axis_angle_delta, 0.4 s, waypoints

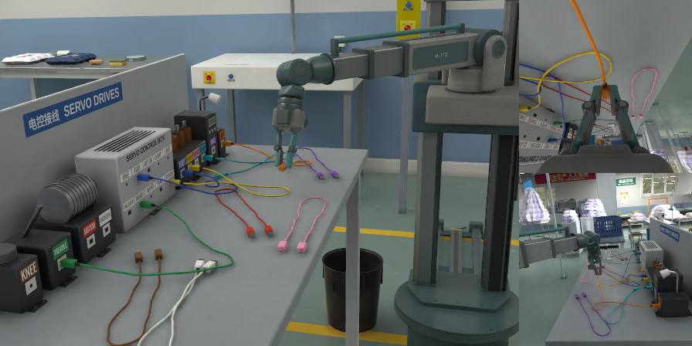R 608 -457 81, 37 -4 -93, 13 99 0, 14. Base. Camera 2114 -59 537, -91 -28 -30, -28 96 -4

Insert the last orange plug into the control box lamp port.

position: 2.9 -6.3 1.6; rotation: 0.00 0.00 -1.00 29.2; gripper: 0.0
